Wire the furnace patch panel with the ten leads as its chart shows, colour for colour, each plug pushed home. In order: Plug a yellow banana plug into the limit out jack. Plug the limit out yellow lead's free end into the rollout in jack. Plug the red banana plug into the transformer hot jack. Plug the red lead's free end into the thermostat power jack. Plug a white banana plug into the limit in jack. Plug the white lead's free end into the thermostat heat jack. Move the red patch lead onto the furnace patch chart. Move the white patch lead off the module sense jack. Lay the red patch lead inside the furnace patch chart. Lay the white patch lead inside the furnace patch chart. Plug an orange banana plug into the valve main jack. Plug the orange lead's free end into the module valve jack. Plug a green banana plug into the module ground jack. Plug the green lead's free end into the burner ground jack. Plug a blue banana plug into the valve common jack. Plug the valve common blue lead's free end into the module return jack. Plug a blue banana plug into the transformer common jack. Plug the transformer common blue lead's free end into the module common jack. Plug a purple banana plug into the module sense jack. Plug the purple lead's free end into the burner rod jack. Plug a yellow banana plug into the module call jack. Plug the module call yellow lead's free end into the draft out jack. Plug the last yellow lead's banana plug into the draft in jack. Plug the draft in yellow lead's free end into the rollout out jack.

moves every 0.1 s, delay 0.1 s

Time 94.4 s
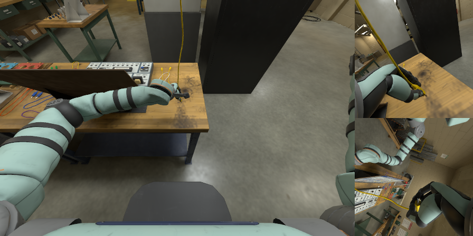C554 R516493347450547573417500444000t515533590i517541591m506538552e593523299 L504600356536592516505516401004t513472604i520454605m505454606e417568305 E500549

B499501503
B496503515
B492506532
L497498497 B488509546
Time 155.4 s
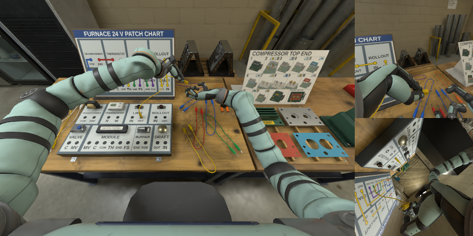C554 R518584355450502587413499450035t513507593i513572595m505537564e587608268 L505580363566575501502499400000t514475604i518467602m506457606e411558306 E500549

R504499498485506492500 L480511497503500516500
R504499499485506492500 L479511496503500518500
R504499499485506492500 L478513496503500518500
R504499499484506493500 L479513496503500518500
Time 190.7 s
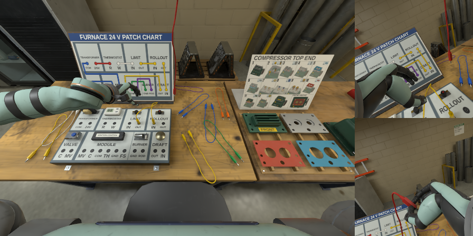C554 R516493347424547545551500586003t515528591i515548592m505538553e600508287 L458588342536592517504516401037t513486604i520436605m505436605e377546278 E500549

hold
hold
hold
hold
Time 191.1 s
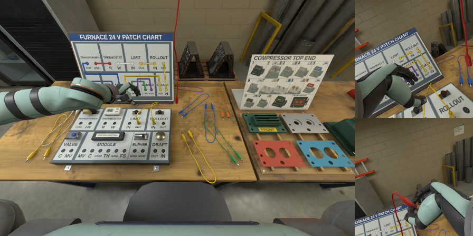C554 R516493347424547545551500586003t515528591i515548592m505538553e600508287 L458588342536592517504516401037t513486604i520436605m505436605e377546278 E500549

hold
hold
hold
hold
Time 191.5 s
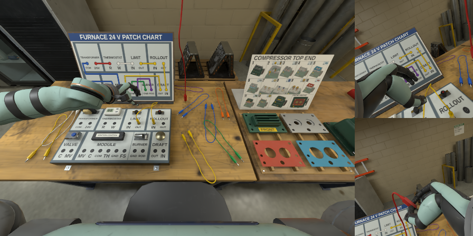C554 R516493347424547545551500586003t515528591i515548592m505538553e600508287 L458588342536592517504516401037t513486604i520436605m505436605e377546278 E500549

hold
hold
hold
hold
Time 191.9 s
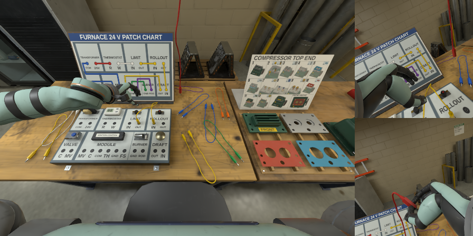C554 R516493347424547545551500586003t515528591i515548592m505538553e600508287 L458588342536592517504516401037t513486604i520436605m505436605e377546278 E500549

hold
hold
hold
hold
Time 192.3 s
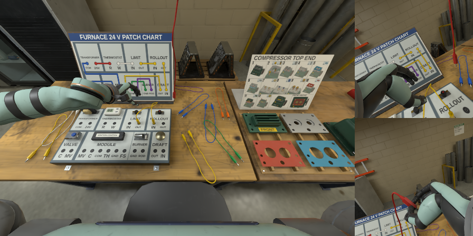C554 R516493347424547545551500586003t515528591i515548592m505538553e600508287 L458588342536592517504516401037t513486604i520436605m505436605e377546278 E500549

hold
hold
hold
hold
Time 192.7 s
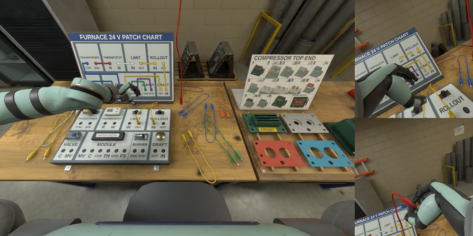C554 R516493347424547545551500586003t515528591i515548592m505538553e600508287 L458588342536592517504516401037t513486604i520436605m505436605e377546278 E500549

hold
hold
hold
hold
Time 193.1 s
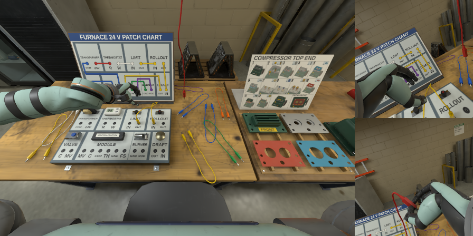C554 R516493347424547545551500586003t515528591i515548592m505538553e600508287 L458588342536592517504516401037t513486604i520436605m505436605e377546278 E500549

hold
hold
hold
Ri502492495
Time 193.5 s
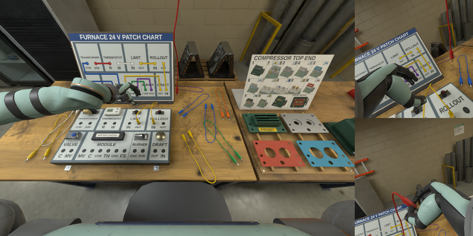C554 R516493347424547545551500586003t515528591i515548592m505538553e600508287 L458588342536592517504516401037t513486604i520436605m505436605e377546278 E500549

hold
hold
hold
hold
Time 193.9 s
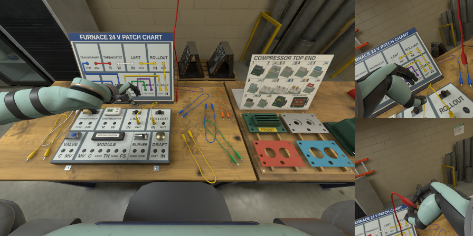C554 R516493347424547545551500586003t515528591i516548592m505538553e600508287 L458588342536592517504516401037t513486604i520436605m505436605e377546278 E500549

hold
hold
hold
hold
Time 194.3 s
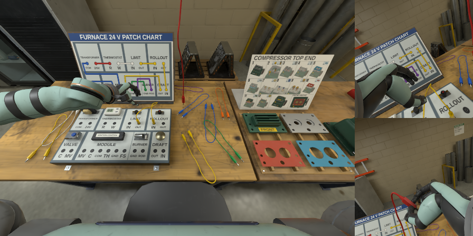C554 R516493347424547545551500586003t515528591i516548592m505538553e600508287 L458588342536592517504516401037t513486604i520436605m505436605e377546278 E500549

hold
hold
hold
hold
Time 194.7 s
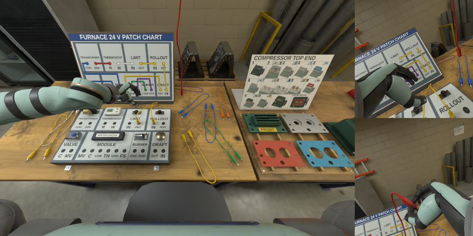C554 R516493347424547545551500586003t515528591i516548592m505538553e600508287 L458588342536592517504516401037t513486604i520436605m505436605e377546278 E500549

hold
hold
hold
hold
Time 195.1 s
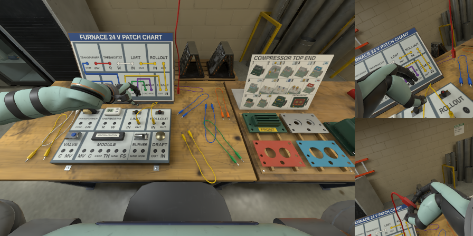C554 R516493347424547545551500586003t515528591i516548592m505538553e600508287 L458588342536592517504516401037t513486604i520436605m505436605e377546278 E500549

hold
hold
hold
hold
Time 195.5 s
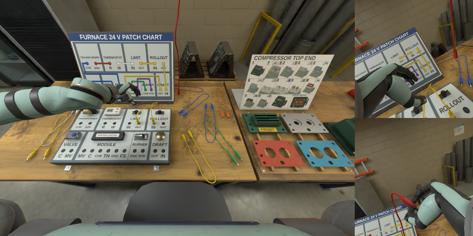C554 R516493347424547545551500586003t515528591i516548592m505538553e600508287 L458588342536592517504516401037t513486604i520436605m505436605e377546278 E500549

hold
hold
hold
hold
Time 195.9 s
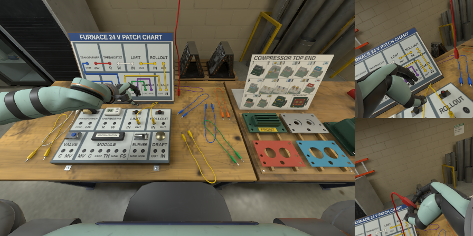C554 R516493347424547545551500586003t515528591i516548592m505538553e600508287 L458588342536592517504516401037t513486604i520436605m505436605e377546278 E500549

hold
hold
hold
hold
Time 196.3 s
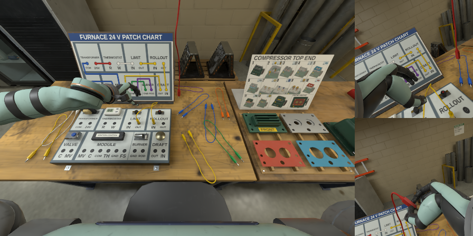C554 R516493347424547545551500586003t515528591i516548592m505538553e600508287 L458588342536592517504516401037t513486604i520436605m505436605e377546278 E500549

hold
hold
hold
hold
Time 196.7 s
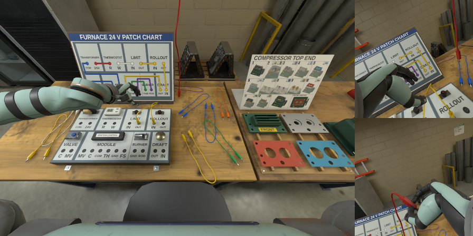C554 R516493347424547545551500586003t515528591i516548592m505538553e600508287 L458588342536592517504516401037t513486604i520436605m505436605e377546278 E500549

hold
hold
hold
hold
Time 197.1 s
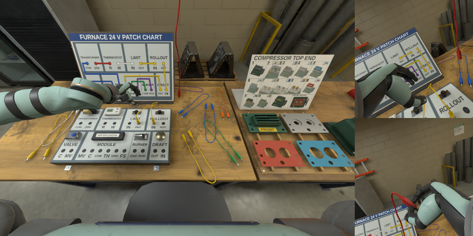C554 R516493347424547545551500586003t515528591i516548592m505538553e600508287 L458588342536592517504516401037t513486604i520436605m505436605e377546278 E500549

hold
hold
hold
hold
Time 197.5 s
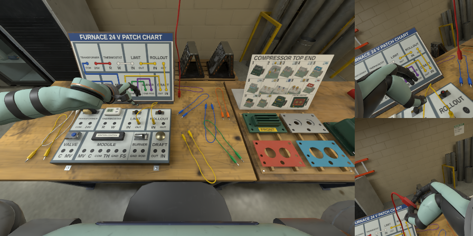C554 R516493347424547545551500586003t515528591i516548592m505538553e600508287 L458588342536592517504516401037t513486604i520436605m505436605e377546278 E500549

hold
hold
hold
hold
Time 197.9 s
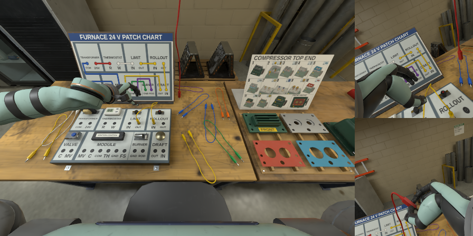C554 R516493347424547545551500586003t515528591i516548592m505538553e600508287 L458588342536592517504516401037t513486604i520436605m505436605e377546278 E500549

L510500503t500499500m500501500
L520501507t500497500i500501500m500502500
L530503512t500491499i500503500m500504499
L539504515t500498500i500501500m500501500
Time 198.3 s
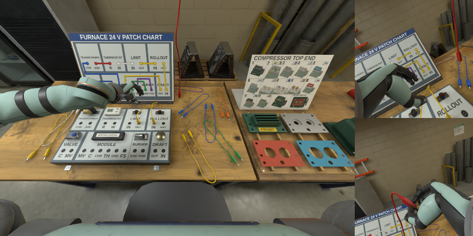C554 R516493347424547545551499586003t515528591i516548592m505538553e600508288 L462589344536592517504516401035t513485604i520436605m505437605e380548283 E500549

L542504516t500501500
L542504516
L542504515
R500498498 L540503514t500499500i500502500m500502500e537508524
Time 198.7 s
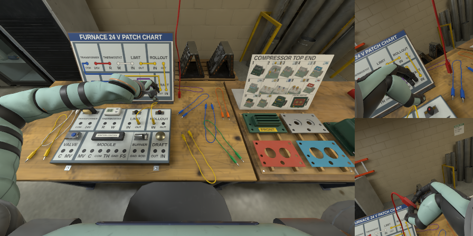C554 R516493347424547545551500586003t515528591i516548592m505538553e600508287 L480592351535592516504516401032t513483604i520438605m505438605e394555296 E500549

L536502511t500497500i500501500e535504520
L531501508t500492499i500503500m500504499
L525500504500499500500t500499500i501500500m500501500
L519499500i500501500
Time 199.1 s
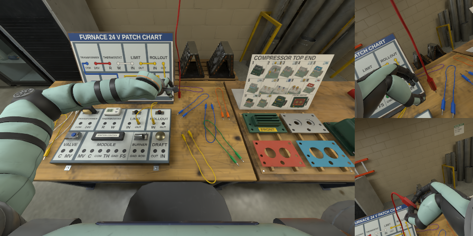C554 R516493347424547545551500586003t515528591i516548592m505538553e599508287 L496594356535592516504516401028t513480604i520439605m505440605e409558305 E500549

L514498498
L510498498501500499500m500499500
hold
L501499499
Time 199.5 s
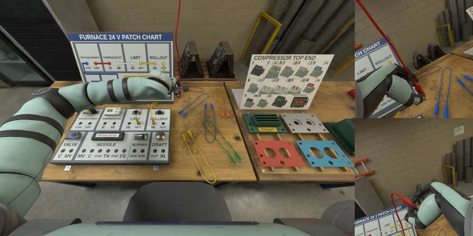C554 R516493347424547545551500586003t515528591i516548592m505538553e599508287 L503594356535592517505516401028t513481604i520440605m505440605e416559307 E500549

hold
L499498499t500495500i500504500m500505500
hold
Li500504500m500505500
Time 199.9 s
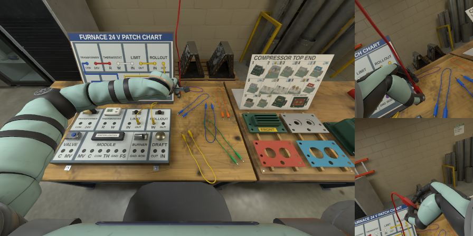C554 R516493347424547545551500586003t515528591i516548592m505538553e599508287 L503594357536592517505516401025t513479604i520442605m505442605e416559307 E500549

Lt500496500i500504500m500505500
Lt500497500i500504500m500505500
Lt500497500i500504500m500505500
Lt500496500i500504500m500505500
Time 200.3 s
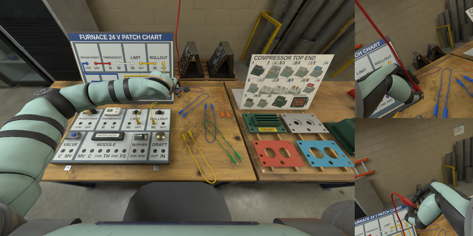C554 R516493347424547545551500586003t515528591i516548592m505538553e599508287 L503594357536592517505516401014t513474604i520446605m505448605e416559307 E500549

Li500504500m500505500
Rt502507497 Lt499496500i500504500m500505500
Lt499501500i500505500m500500499
Li500505500m500499499
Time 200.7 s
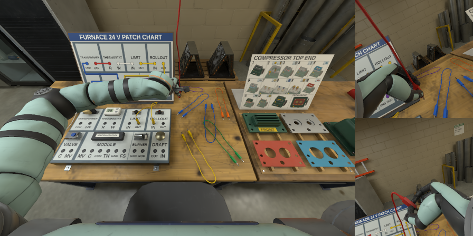C554 R516493347424547545551500586003t515528591i516548592m505538553e599508287 L503594357536592517505516401009t513473605i520451605m506452606e416559307 E500549

Li500505500
Li500505500
Lt500492498i500502499m500503499
Lt501486496i499504498m499506498
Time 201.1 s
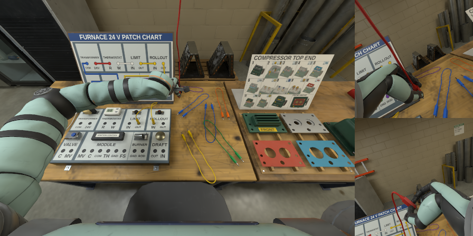C554 R516493347424547545551500586003t516528591i516548592m505538553e599508287 L503594357536592517505516401008t513474605i520456606m506451605e416559307 E500549

Lt501489497i499502498
Lt501490497i499503498
Li499504498m500507497
Lt500490497
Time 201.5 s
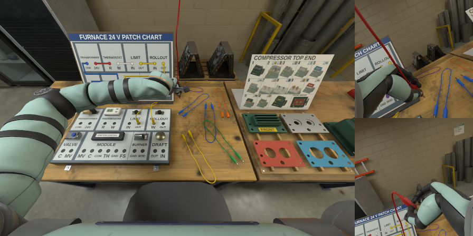C554 R516493347424547545551500586003t516528591i516548592m505538553e599508287 L503594357536592517505516401003t513470604i520457604m505451605e416559307 E500549

hold
Lm500507497
Lt500489497
Lt500489496 B500503500
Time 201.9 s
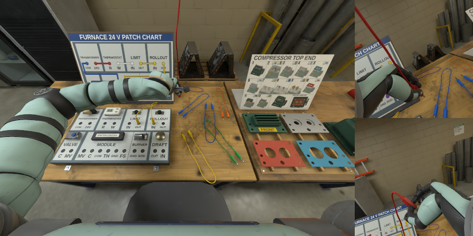C554 R516493347424547545551500586003t516528591i516548592m505538553e599508287 L503594357536592517505516401003t513470604i520457604m505451605e416559307 E500549

Lm499508496 B499511500
Lt500488496 B497523500
B495535500
B494545499
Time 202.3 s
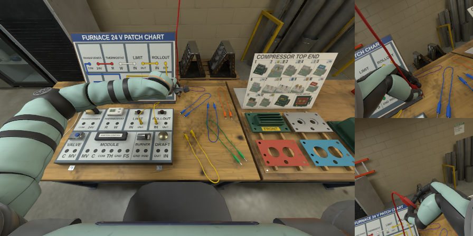C554 R515493347424547545551500586003t516528591i516548592m505538553e598508287 L502594356535592517505516401002t513469604i520457604m505452605e415559307 E500549

Lt499488496m500509496 B493552499
B492558500
B492561500
Lt499487495 B492561500
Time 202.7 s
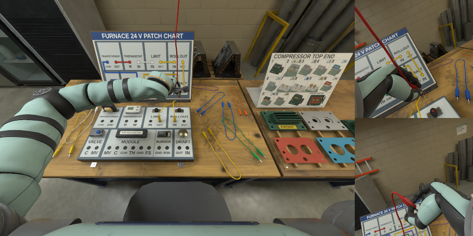C554 R516493347424547545551499586003t516528591i516548592m505538553e603508288 L503594356536592517505516401002t513469604i520457604m505451605e419559308 E500549

Lm499510495 B492559500
B492555499
B494548499
B495539500
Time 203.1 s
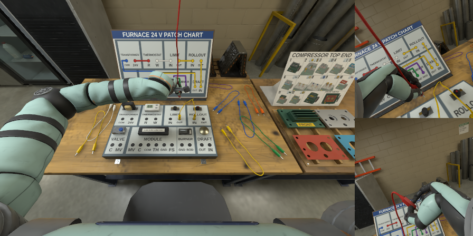C554 R516493347424547545551499586003t516528591i516548592m505538553e603508288 L504594357536592517505516401002t514469604i520457604m505451605e420559308 E500549

B496528500
B498516500
hold
hold
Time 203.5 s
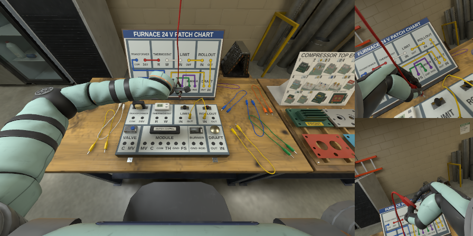C554 R517493347424547545551499586003t516528591i516548592m505538553e602508287 L504594357536592517505516401001t514469604i519458604m505451605e419559308 E500549

Lt497488495i499501499m500511494
hold
hold
hold
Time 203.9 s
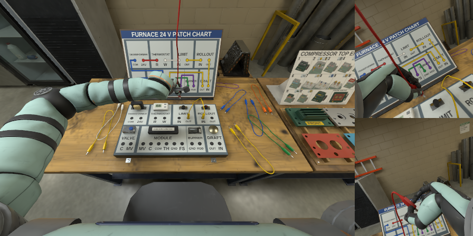C554 R516493347424547545551500586003t516528591i516548592m505538553e599508287 L503594356535592517505516401001t513469604i519459603m505451605e415559307 E500549

Li500500501m499510495
hold
Lm499512494
hold
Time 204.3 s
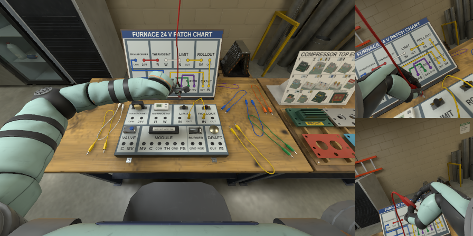C554 R516493347424547545551500586003t516528591i516548592m505538553e599508287 L503594357536592517505516401001t513468603i519458604m504451605e416559307 E500549

hold
R498504499 L494498497t497491497m501511495
R498511501 L488498496500500501500t496493498i501499500m501510495
R497521504 L480499494499501502500
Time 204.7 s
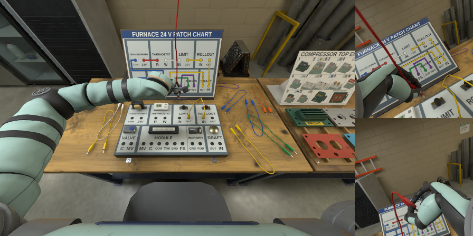C554 R516495347424547545551499586003t516528591i516548592m505538553e600508287 L502594356535592517505516401001t513469604i519458604m504451605e415559307 E500549

R497531507 L471499492499501503500m500509495
R496540509 L463498490499501504500
R495546509 L458498489498501504500t498489496m500509495
R495547509 L457499488498501504500t499487495i499504498m500510495
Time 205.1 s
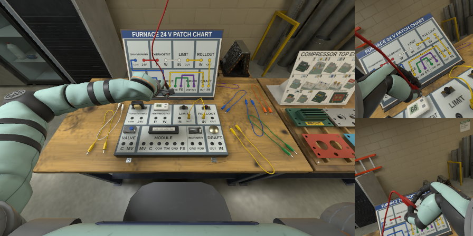C554 R515511351424547545551499586003t516528591i517548591m505538553e601515290 L487594353531594515503515401003t511471604i520457604m505452605e404557303 E500549

R495547510 L457498487498501504500t499485495i498505498e468486478
R496548510 L457498488498501505500m500511495e469484476
R496548510 L457499488498501505500i499503499e471486474
R497547510 L459502488498501504500t500486494e472488472
